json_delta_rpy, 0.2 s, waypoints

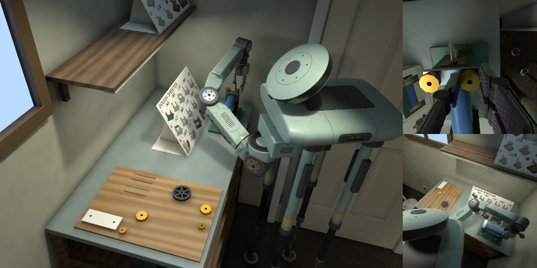R 209 -525 174, 0 0 -100, -86 50 0, 24. Base. Camera 653 1026 1082, -13 -78 -61, -99 14 3

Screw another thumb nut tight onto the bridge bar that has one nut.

{"arm": {"position": {"x": 0.1, "y": -0.1, "z": 0.0}, "rotation": {"roll": 0.0, "pitch": 0.0, "yaw": -27.8}, "grip": 0.15}, "base": {"forward": -0.2, "left": 0.0, "turn_left": 0.0}}
